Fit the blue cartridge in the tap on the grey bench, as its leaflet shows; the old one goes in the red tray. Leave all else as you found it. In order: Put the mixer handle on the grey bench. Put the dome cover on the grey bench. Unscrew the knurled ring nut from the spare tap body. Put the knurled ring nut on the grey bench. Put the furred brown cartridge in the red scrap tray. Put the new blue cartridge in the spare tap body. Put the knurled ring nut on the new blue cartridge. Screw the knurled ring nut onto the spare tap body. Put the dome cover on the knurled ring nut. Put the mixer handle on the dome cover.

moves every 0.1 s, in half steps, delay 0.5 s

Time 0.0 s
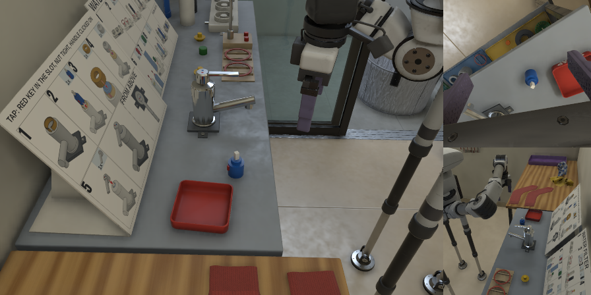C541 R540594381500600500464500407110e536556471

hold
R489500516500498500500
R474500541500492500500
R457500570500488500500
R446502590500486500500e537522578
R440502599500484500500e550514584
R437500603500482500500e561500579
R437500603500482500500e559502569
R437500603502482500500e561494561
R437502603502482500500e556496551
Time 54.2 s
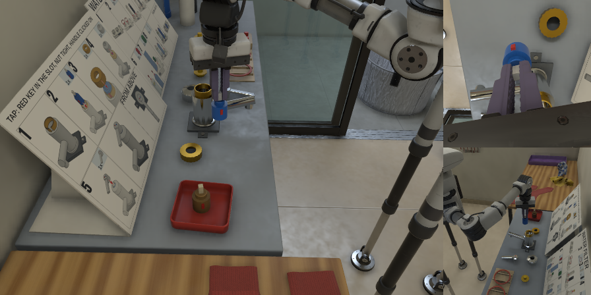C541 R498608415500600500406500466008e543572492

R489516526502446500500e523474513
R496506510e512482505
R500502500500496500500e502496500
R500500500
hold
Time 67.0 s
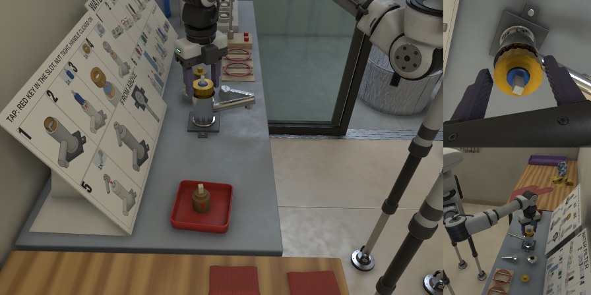C541 R489619437500600500576500565060e554566501

R500500500500390500500
R500500500500390500500
R500500500500390500500e502500502
R500498500500390500500
R500498500500390500500
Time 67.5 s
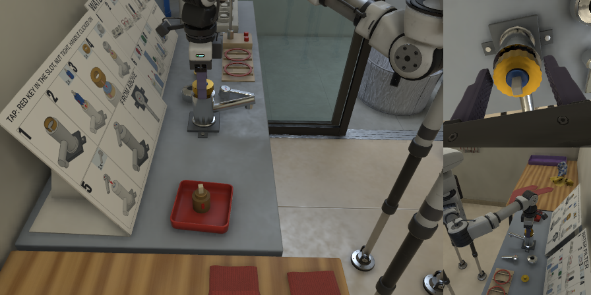C541 R489619437500600500488500599060e552572502

R500500500500388500500e498514502
R500500500500388500500e504486500
R500500500500390500500e506480500
R500500500500390500500
R500500500498390500500
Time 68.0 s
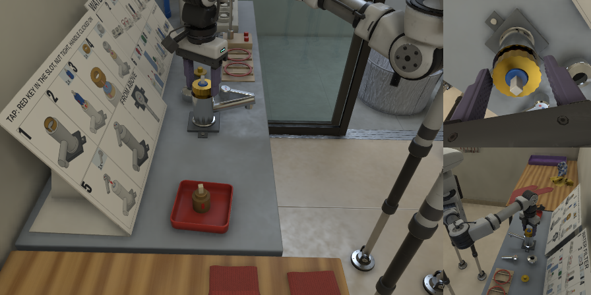C541 R489619437500600501411500545060e551575502

R500500500500390500500e498506500
R500500500500390500500e502486498
R500500500500388500500
R500500500500388500500
R500500500500390500500
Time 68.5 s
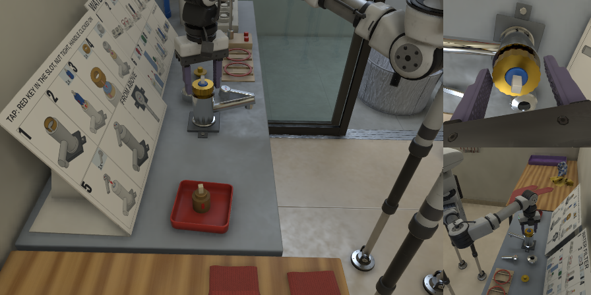C541 R489619437500600501413500451060e552574502

R500498500500390500500
R500500500500396500500
R500500500500432500500
hold
hold
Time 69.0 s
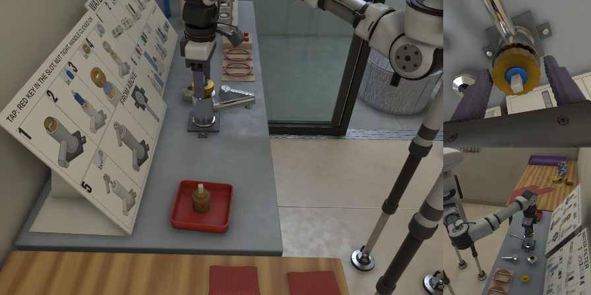C541 R489619437500600500483500401060e552575502

R500500500500500500477
hold
hold
hold
hold
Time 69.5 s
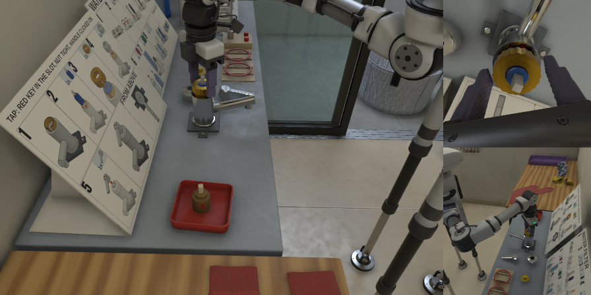C541 R489618437500600500558500419060e551579502

hold
R500500500500508500500
R500500500500546500500
R500500500500588500500
R500502498500612500500
R500502498500616500500
R502502498500616500500
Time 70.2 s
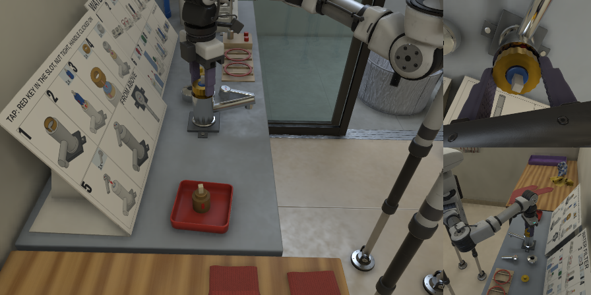C541 R489618437500600500558500419050e551579502

R502502498500614500500
R502502498500614500500
R500502496500616498500
R500502496500616498500
R500502496500616498500
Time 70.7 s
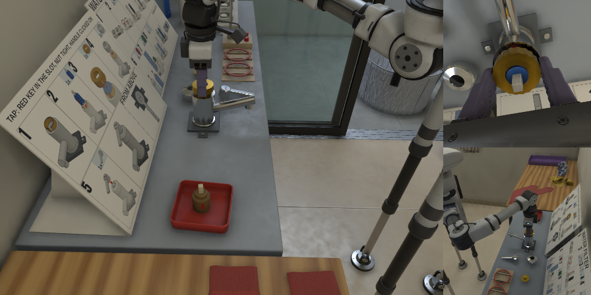C541 R489618437500600500490500400050e552575502

R500502496500616498500
R500502496500616498500
R500502496500616498500
R500502494500616498500
R498502494500616498500e498500498
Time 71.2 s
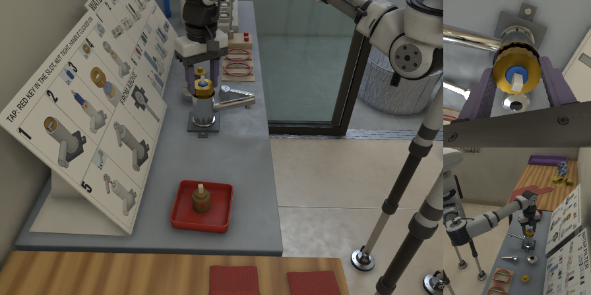C541 R489618437500600500415500448050e553569501

R498502496498616500500
R498502496498616500500e498502500
R498502496498616500500e496508502
R498502496498616500500
R498502496500616500500e498504500
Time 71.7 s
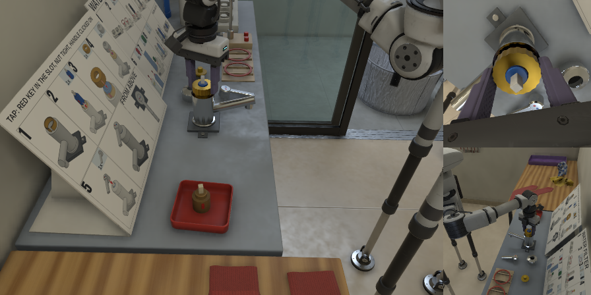C541 R489618437500600501411499546050e555561500

R498502496500616500500e498508502
R498502496500614500500
R498502498500614500500e498506500
R498502498500608500500e498508502
R498502498500572500500
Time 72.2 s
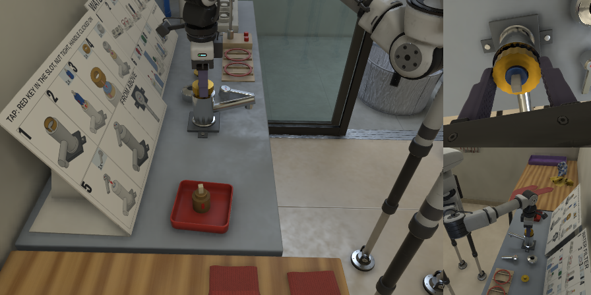C541 R489619437500600500494500600050e555561500

hold
hold
hold
R498502498500500500510
hold
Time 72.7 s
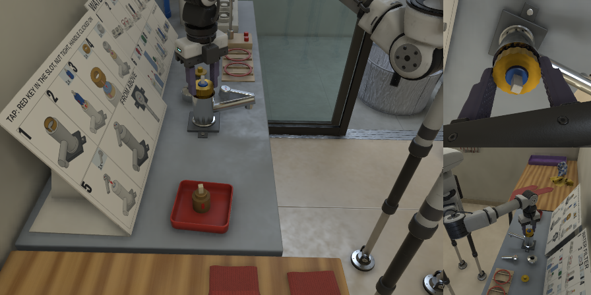C541 R489619437500600500582500557050e555562500

hold
hold
hold
hold
R502500502500474500500
R500500502500430500500
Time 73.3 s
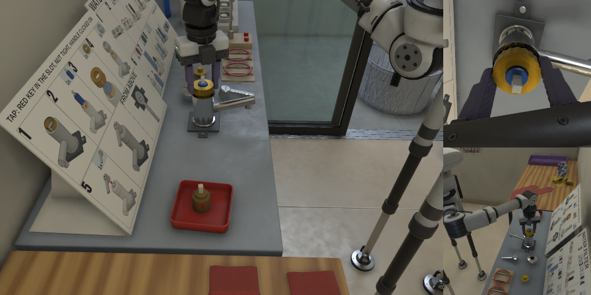C541 R489619437500600500593500538050e555562500

R500500500500398500500
R500500500500386500500
R500500500500384500500
R500500500500384500500
R500500500500384500500
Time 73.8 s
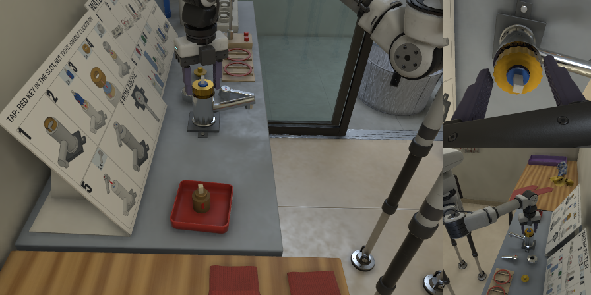C541 R489619436500600500590500543060e555562500

R500500500498384500500e494532504
R500500500500384502500
R500500500500384502500
R500498500500384500500
R500500500500384500500e500498500
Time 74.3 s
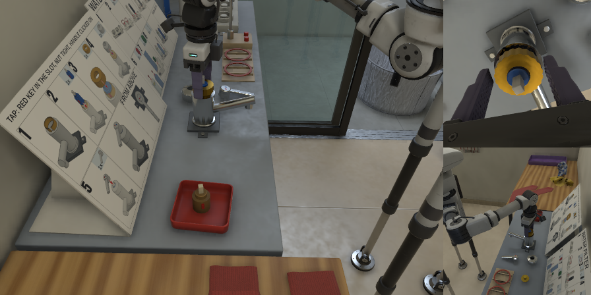C541 R489619437501600500515499599060e553569501

R498500500500384500500
R500500500500386500500
R500502500500386500500
R500500500500384500500e500500500
R500500500500384500500e506480500
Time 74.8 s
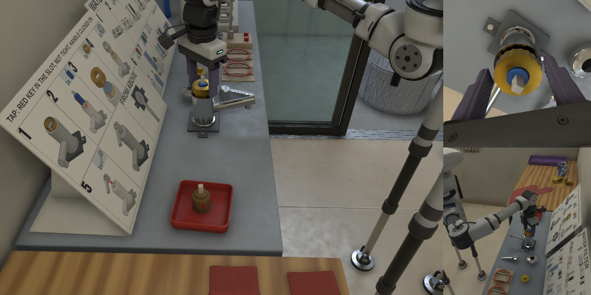C541 R489619436500600500423500564060e552575502

R500500500500384500500
R500500500500384500500
R500500500500384500500e498506500
R500500500500384500500e504488500
R500500500500384500500
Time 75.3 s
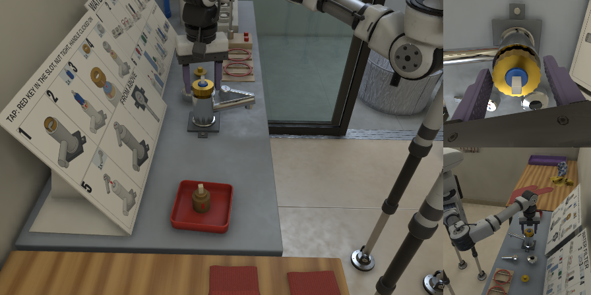C541 R489619436500600500406500467060e551576502

R500500500500384500500
R500500500500384500500
R500500500500410500500
R500500500500452500500
hold
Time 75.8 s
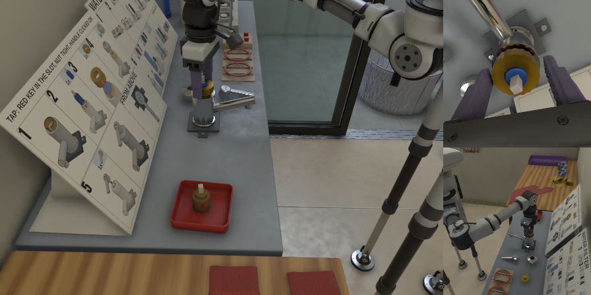C541 R489619436500600500470500405060e552575502

hold
R500500500500502500477
hold
hold
hold
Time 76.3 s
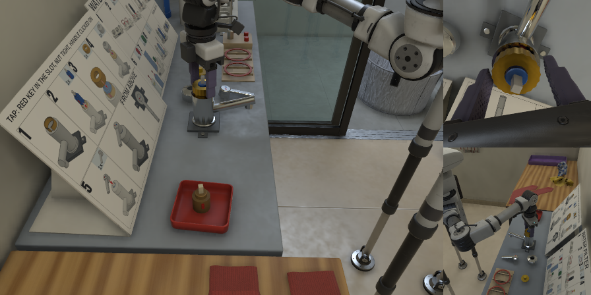C541 R489619436500600500558500418060e551578502

hold
hold
hold
hold
R500500500500524500500
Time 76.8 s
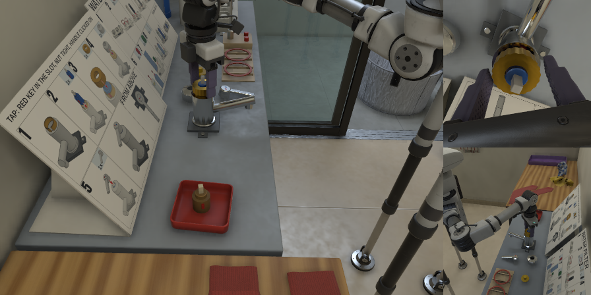C541 R489619436500600500558500419060e551578502

R500500500500568500500
R500500500500602500500
R502500498500614500500
R502500498500616500500
R502500498500616500500
R502500498500616500500
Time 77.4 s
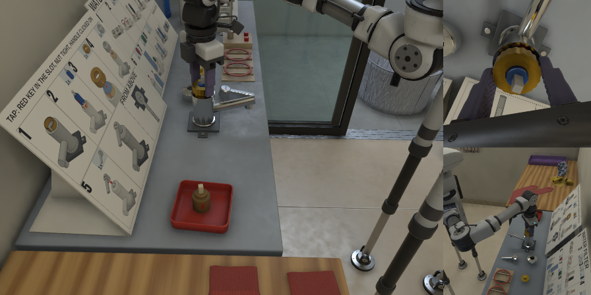C541 R489619437500600500557500418050e551578502

R502500496500614500500
R502500496500614500500
R500500496500616498500
R500502496500616498500
R500502496500616500500
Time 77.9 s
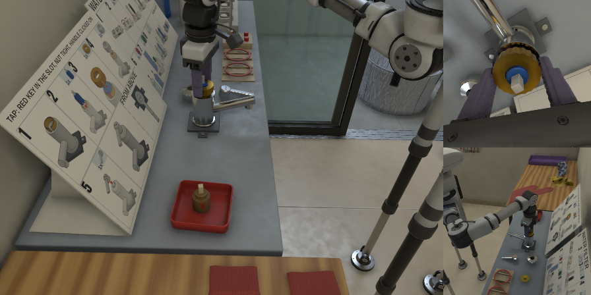C541 R489619437500600500460500408050e552572502

R500502494500616500500
R500502494498616500500e502490498
R498502494498616500500e498500500
R498502494498616500500
R498502496500616500500e498500498
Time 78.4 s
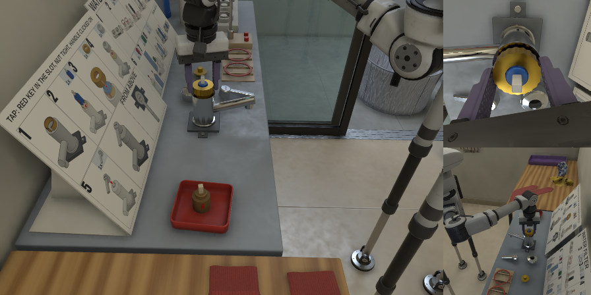C541 R489619437500600501401500486050e554566501

R498502496500616500500e498506500
R498502496500616500500
R498502496500616500500e498504500
R498502496500616500500
R498502496500614500500e498504500
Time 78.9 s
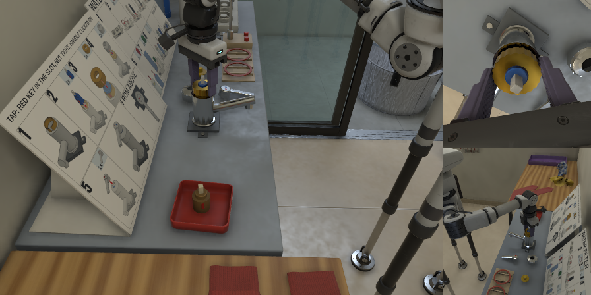C541 R489619437500600501437500578050e555561500

R498502498500616500500e498508502
R498502498500616500500
R498502498500592500500
R498502498500548500500
hold
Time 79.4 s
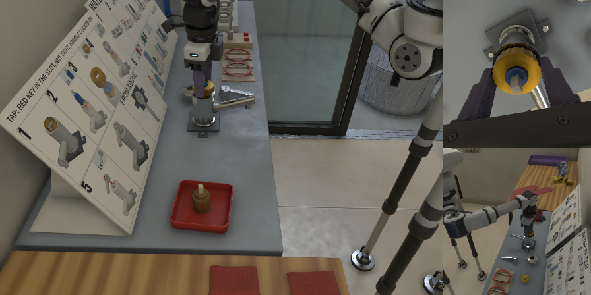C541 R489619437501600500534500594050e555561500

hold
R498502498500498500510
hold
hold
hold
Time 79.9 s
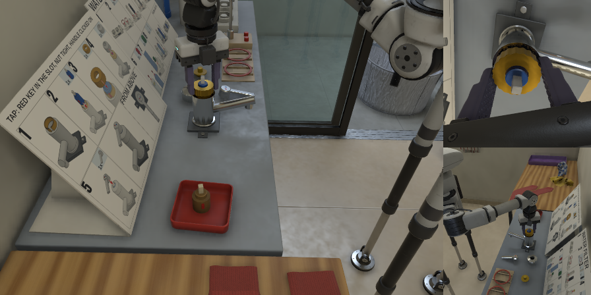C541 R489619437500600500592500540050e556559499

R500498500500492500500
R502498502500454500500
R500500502500412500500
R500500502500390500500
R500500500500386500500
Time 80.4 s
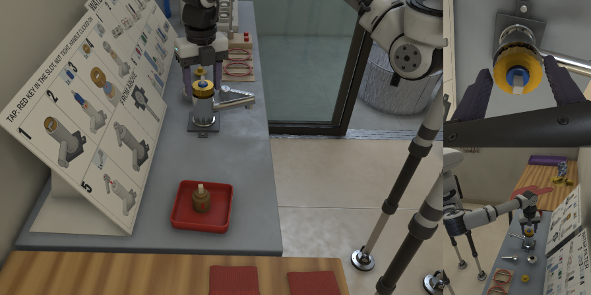C541 R489619436500600500592500539060e556559499

R500500500500384502500e492536508
R500500500500384502500
R500500500500384500500
R500500500500384500500
R498500500500384500500
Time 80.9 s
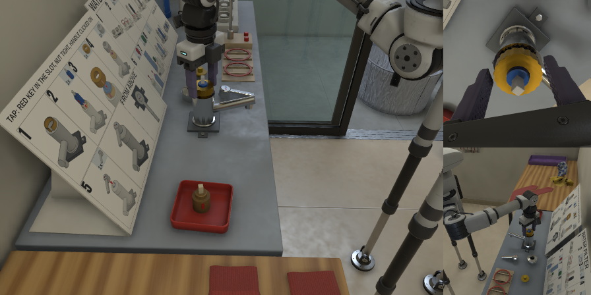C541 R489619437501600500554500584060e555563500

R500500500500384500500
R500500500500384500500
R500500500500384500500
R500502500500384500500e502500502
R500500500500384500500e502492500
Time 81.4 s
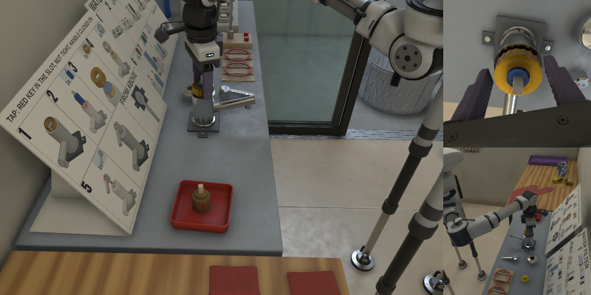C541 R489619436500600500464500593060e553571501

R500500500500384500500
R500500500498384500500
R500500500500384500500e502500502
R500500500500386500500e504486500
R500500500500386500500
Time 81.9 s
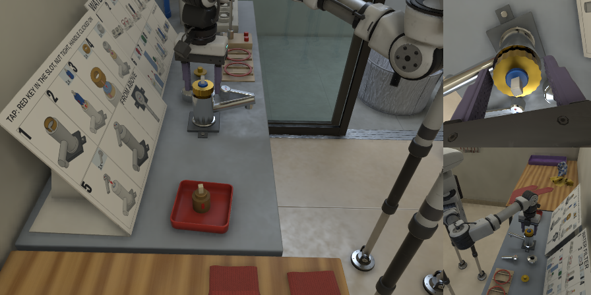C541 R489619437500600501400500507060e551575502

R500500500500384500500
R500500500500384500500e498508500
R500500500500384500500e504488500
R500500500500384500500
R500500500500392500500
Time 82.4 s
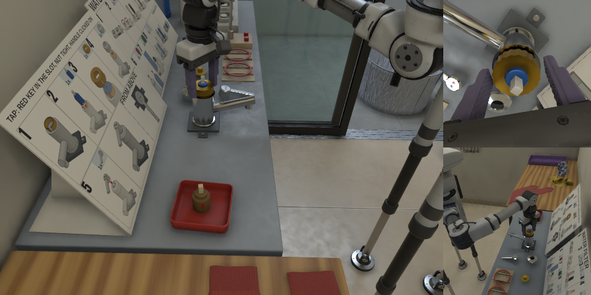C541 R489619436500600500442500419060e552575502

R500500500500430500500
R500500500500472500500
hold
R500500500500500500477
hold
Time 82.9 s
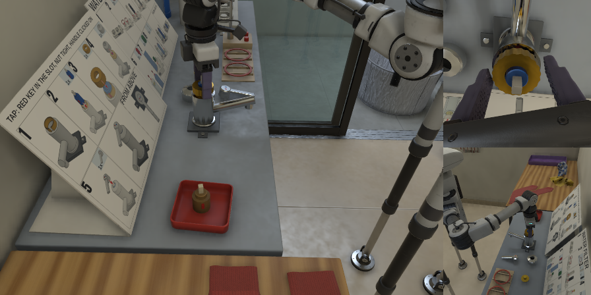C541 R489619436500600500540500408060e552575502

hold
hold
hold
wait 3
R500500498500506500500
R500500498500542500500
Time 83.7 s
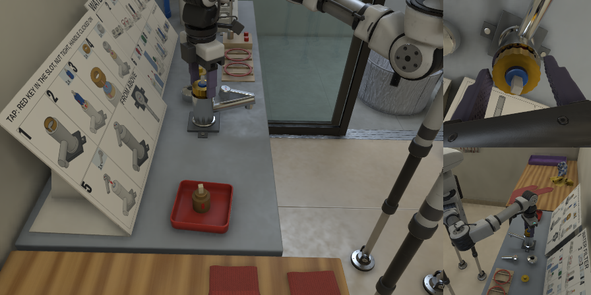C541 R489619437500600500558500419060e551577502

R500500498500584500500
R500500498500606500500
R500500498500610500500
R500500498500610500500
R500502498500610500500
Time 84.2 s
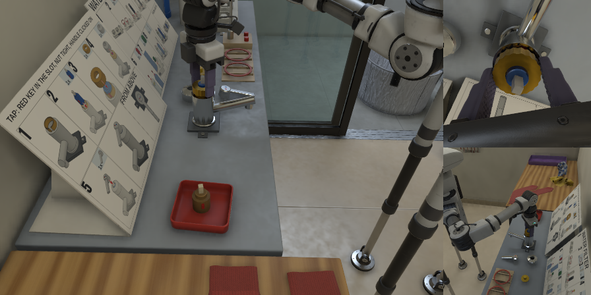C541 R489619437500600500555500416050e551577502

R500502498500610500500
R500502496500610500500
R500502496500610500500
R500502496500610500500
R500502496500612500500
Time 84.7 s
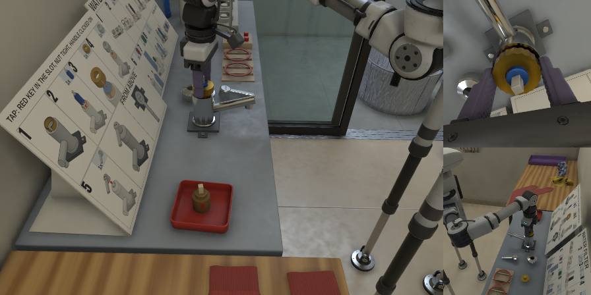C541 R489619437500600500466500406050e552572502

R500502496500612500500
R500502496500610500500e500490496
R500502496498610500500
R500502496498610500500e500490496
R498502496500610500500e496506500
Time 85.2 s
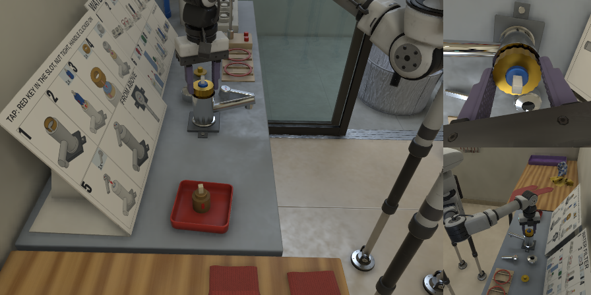C541 R489619437500600501403500475050e554566501

R498502496500610500500
R498502496500610500500e500492496
R498502496498610500500e498506500
R498502496500608500500e498508502
R498502496500598500500
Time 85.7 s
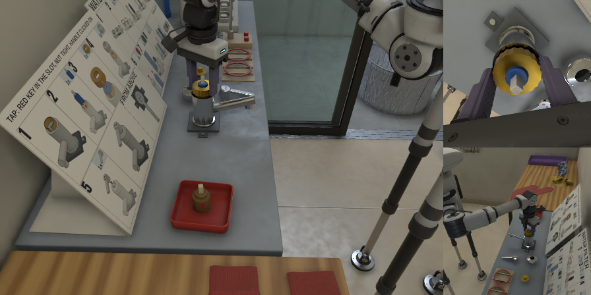C541 R489619437500600501425499566050e555561500

R498502496500584500500e498502500
R498502498500576500500e496516504
R498502498500574500500
R498502498500576500500
R500502496500578500500e504486496
